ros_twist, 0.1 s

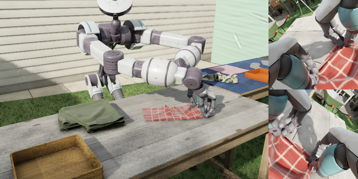R 914 136 821, 1 -1 -100, 10 99 -1, 0, tips 22 57 152, 30 74 153, 6 59 152. L 790 187 821, 0 -1 -100, -64 -77 1, 0, tips 24 -53 150, 30 -72 155, 6 -63 152. Base. Camera 1739 -795 1383, -81 48 -33, 51 86 -2

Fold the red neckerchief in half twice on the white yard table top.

right_twist: {linear: {x: -0.006, y: -0.007, z: 0.046}, angular: {x: 0.01, y: 0.04, z: 0.01}}
right_gripper: {position: 0.000}
right_thumb: {thumb_x: 0.000, thumb_y: 0.000, thumb_z: 0.000}
right_index: {index_x: 0.000, index_y: 0.000, index_z: 0.000}
right_middle: {middle_x: 0.000, middle_y: 0.000, middle_z: 0.000}
left_twist: {linear: {x: 0.000, y: -0.004, z: 0.047}, angular: {x: 0.04, y: 0.00, z: 0.01}}
left_gripper: {position: 0.000}
left_thumb: {thumb_x: 0.000, thumb_y: 0.000, thumb_z: 0.000}
left_index: {index_x: 0.000, index_y: 0.011, index_z: 0.005}
left_middle: {middle_x: 0.000, middle_y: 0.000, middle_z: 0.000}
cmd_vel: {linear: {x: 0.000, y: 0.000}, angular: {z: 0.00}}
